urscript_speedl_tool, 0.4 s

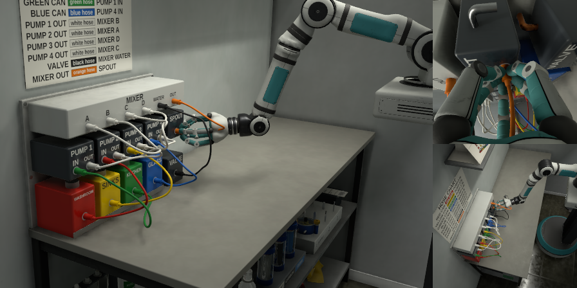R -95 450 1628, -99 12 -4, 9 51 -85, 17, tips 0 -12 144, 15 -3 146, 11 16 146, -13 12 147, -12 -4 146. Base. Camera 641, 1 29 96, 100 -3 0

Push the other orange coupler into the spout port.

speedl(in_tool([-0.002, 0.000, -0.002, 0.00, 0.00, 0.00]), a=5)
rq_move(218)
set_thumb([0.000, -0.016, 0.002])
set_index([0.014, -0.006, 0.001])
set_middle([0.011, 0.012, 0.002])
set_ring([-0.010, 0.010, 0.000])
set_little([-0.014, -0.005, 0.000])
set_base([0.001, 0.000, -0.001])
